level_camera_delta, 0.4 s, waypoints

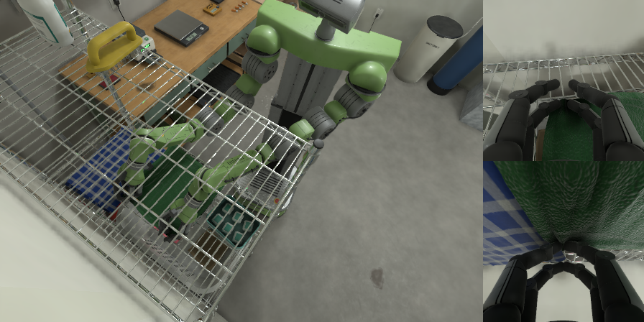R -376 940 339, -39 77 -50, 79 0 -62, 0, tips 18 -9 142, 18 7 142, -18 5 141, -18 -5 141. L -198 937 200, -55 58 -60, -73 0 68, 12, tips 18 15 146, 18 -13 145, -18 -12 145, -18 15 145. Camera 2078, 6 88 47, 100 -7 0

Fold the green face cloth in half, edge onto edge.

R504508496500500499499t501526484i500463473m500466476r500534476 L496508504501500499488t500494499i500508499m500506499r500492500
